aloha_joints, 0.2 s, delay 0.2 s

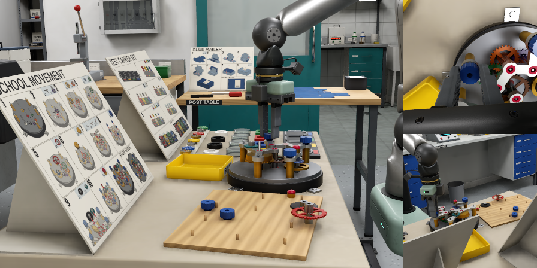R joints -59 2 -42 117 2 62 148, 404 112 92, 0 0 -100, -74 67 0, 23. Torso joints 385. Base. Camera 411 1383 337, 12 -97 -19, -99 -12 -2
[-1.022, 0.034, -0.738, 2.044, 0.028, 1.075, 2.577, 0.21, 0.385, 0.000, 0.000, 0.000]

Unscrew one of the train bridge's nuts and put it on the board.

[-0.969, 0.032, -0.681, 2.045, 0.020, 1.075, 1.702, 0.00, 0.385, 0.000, 0.000, 0.000]
